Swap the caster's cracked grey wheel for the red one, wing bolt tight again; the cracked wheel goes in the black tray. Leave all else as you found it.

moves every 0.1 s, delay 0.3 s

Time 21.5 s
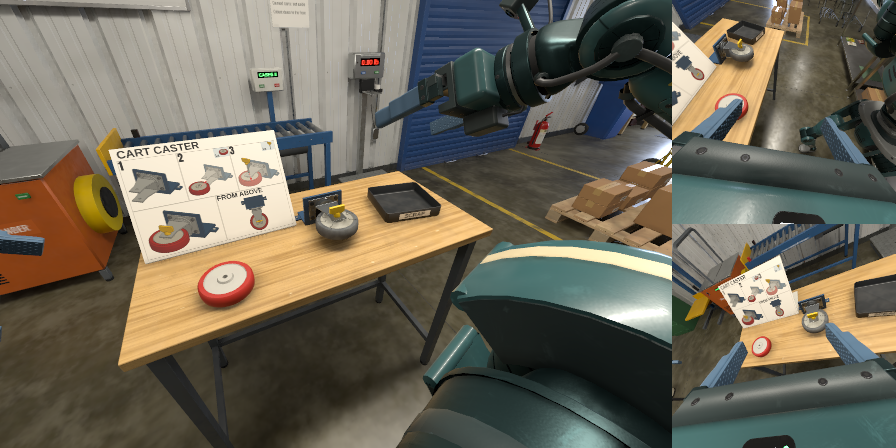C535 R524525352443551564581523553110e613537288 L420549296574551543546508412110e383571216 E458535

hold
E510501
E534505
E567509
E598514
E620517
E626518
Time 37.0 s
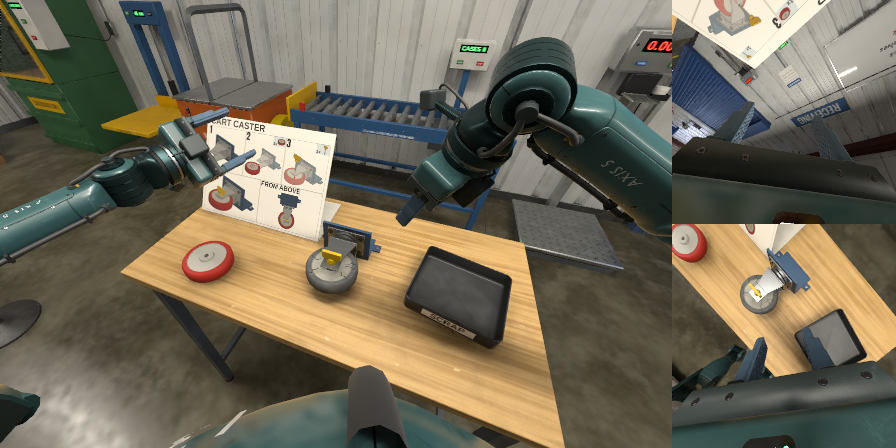C542 R528568334480592532576494564050e601551292 L448553381564496577453419536080e374557275 E506542

R491510504498496497500 L495509494505505512500
R491510504498496497500 L495510494505504512500
R491509505498496498500 L494510494505504512500
R491509505498496498500 L494510494505505513500
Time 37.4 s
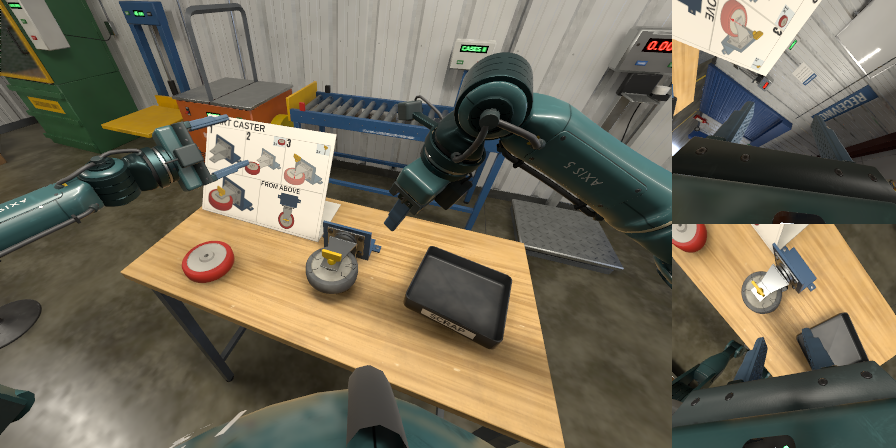C542 R525572335481594529573494568050e598552294 L446556379569502573470410531080e373555274 E506542

R492509504498497498500 L494510495504505512500
R495505503 L497506497502503507500
hold
L501500500
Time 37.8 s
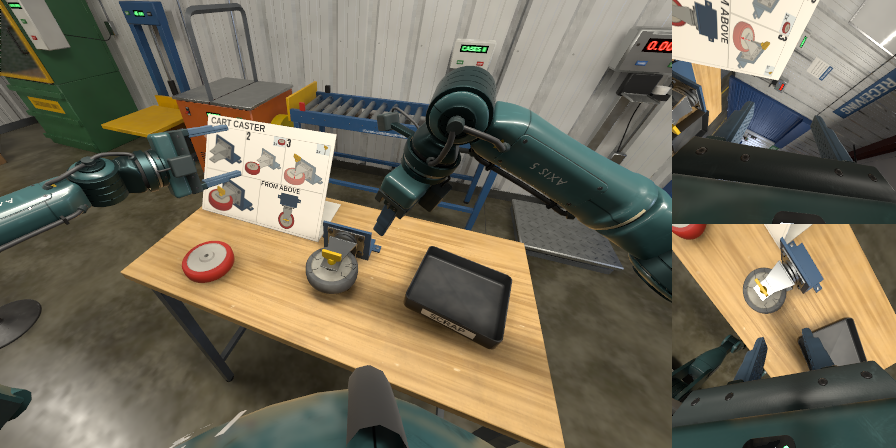C542 R520576338484596524567493574050e592553297 L443561376573512568492403525080e371552272 E506542

hold
R499501500500499500500 L499501500500500501500
R496504501499498499500 L497505498502502505500
R493508503498497498500 L495509495504504510500
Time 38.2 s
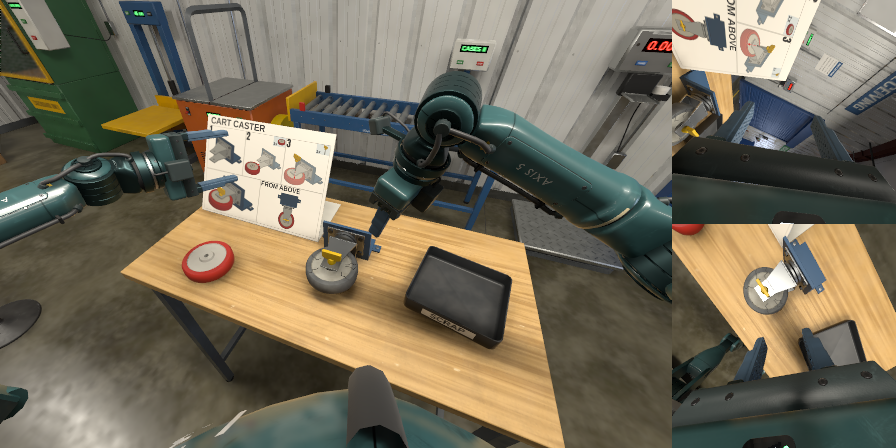C542 R519577338484596523567493574050e592553297 L443562376573514567496403524080e371552272 E506542

R491509505498496498500 L493512494504504512500
R491509505498496498500 L492512494503504512500
R491510504498496498500 L493513494503505512500
R491510504498496498500 L493513494503505512500
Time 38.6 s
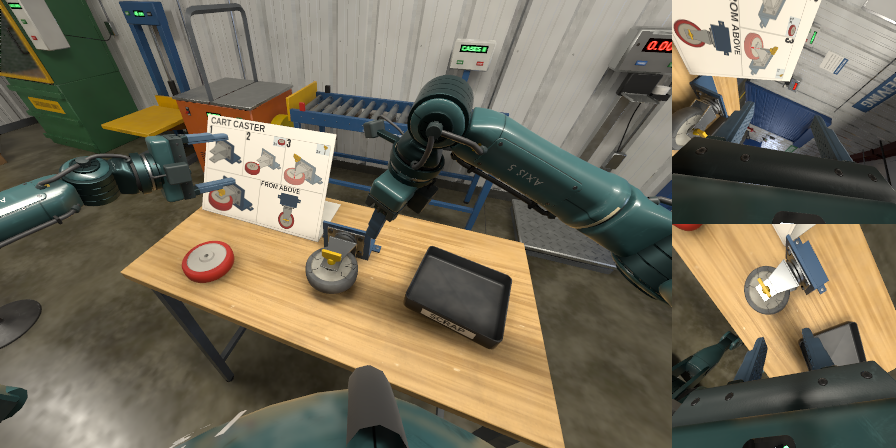C542 R517580339485597521564493576050e589553299 L442565374574519564507402520080e370550270 E506542

R491509505498496498500 L492514494503505513500
R491509505498496498500 L491515494503505513500
R492509504498497498500 L491515494503505513500
R491509504498496498500 L490516493503505514500
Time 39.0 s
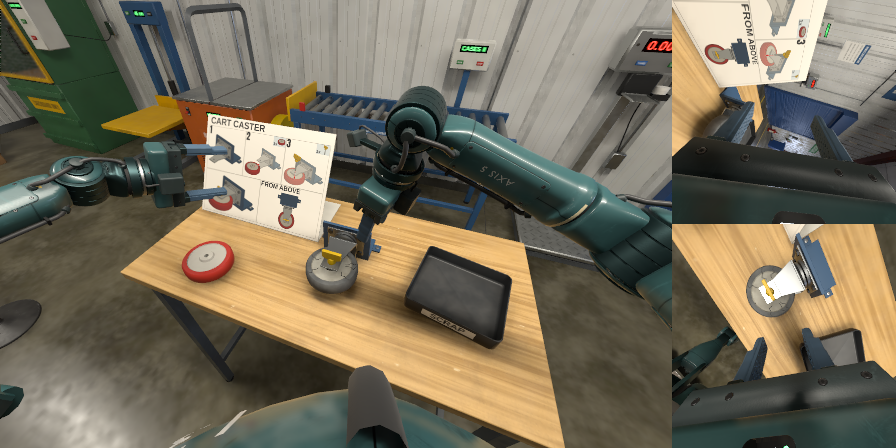C542 R513584341487598517559494581050e584554301 L438571372574530560527405514080e370549269 E506542

R491509505498496498500 L490516493503505514500
R491509505498496498500 L491515493504505514500
R491510505498496498500 L490515494504505514500
R491510504498496498500 L490516494503505514500
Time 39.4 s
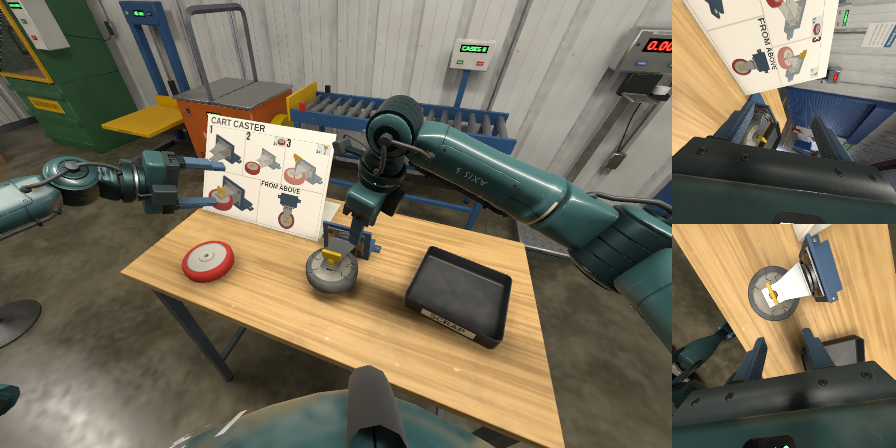C542 R510588343489598513554495584050e580554302 L435577369571541557545411508080e369548268 E506542

R492509504498497498500 L490516494503505514500
R492509504498497498500 L490516493503505514500
R491509504498496498500 L490515493503505514500
R491509504498496498500 L490515493503505514500
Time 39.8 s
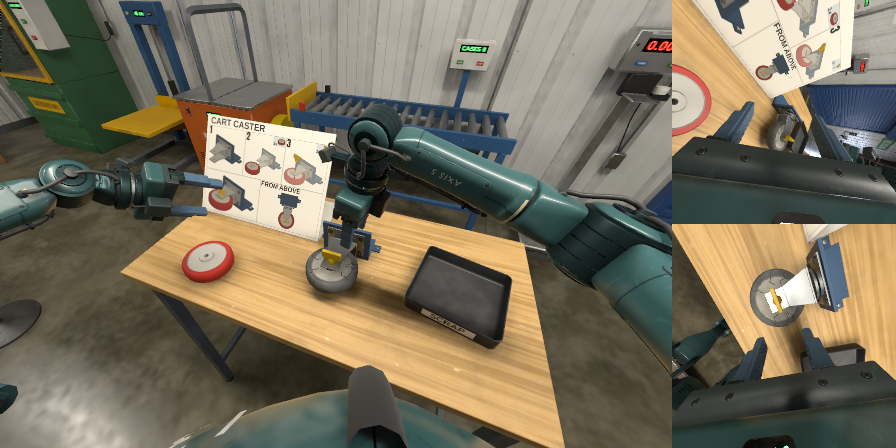C542 R505592345492599509549496587050e572554304 L430585366564554554565424498080e368547267 E506542

R492508504498497498500 L489515494503505514500
R493508504499497498500 L489515494503505514500
R494507504499497498500 L490515494503505514500
R494507503499497499500 L490515494503506514500
